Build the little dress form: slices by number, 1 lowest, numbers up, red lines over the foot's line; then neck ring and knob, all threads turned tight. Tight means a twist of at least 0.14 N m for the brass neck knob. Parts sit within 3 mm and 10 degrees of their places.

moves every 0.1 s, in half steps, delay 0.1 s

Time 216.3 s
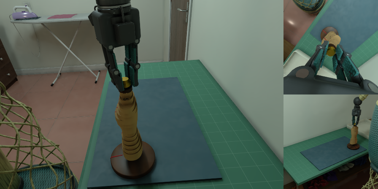C533 R490550350502600503591497542023e437399292

R498504501501570504500
R498504501500570503500
R500504503500570503500
R500504503501570504500
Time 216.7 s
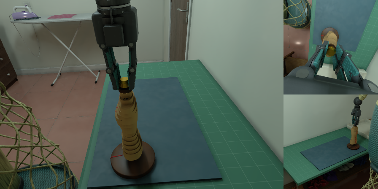C533 R490550350503600503599498490023e437394302

R498504501503570503500
R498504501503568503500
R498504501501560504500
R500502503500534503500
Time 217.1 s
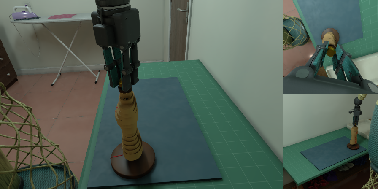C533 R490550350503600504581500442023e437389313

hold
R498502501501502502500
hold
R498502501500500500514
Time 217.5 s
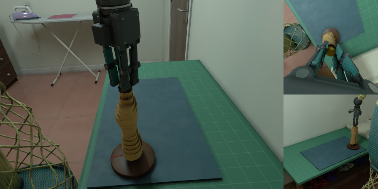C533 R490550350502600503575500434023e437388316

hold
hold
hold
R500500500500486500500
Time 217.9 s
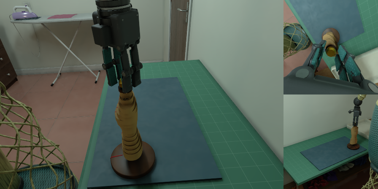C533 R489550350502600503575500434037e438388317

R500500503499442498500
R501498502499404498500
R502498499499390496500
R500500497499388496500
